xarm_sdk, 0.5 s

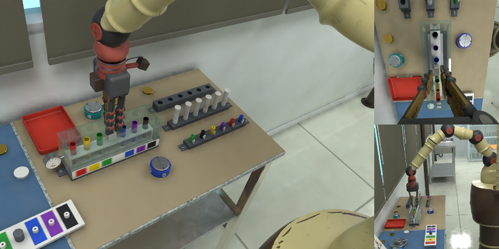R 631 242 123, -1 -1 -100, -99 -16 1, 21. Camera 0 447 782, 59 -41 -69, -43 -89 16
arm.set_servo_cartesian([631.4, 242.2, 123.3, 179.4, -0.4, -80.6])
arm.set_gripper_position(138)

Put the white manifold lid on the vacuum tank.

arm.set_servo_cartesian([588.5, 301.4, 152.6, 179.4, -0.5, -80.1])
arm.set_gripper_position(235)
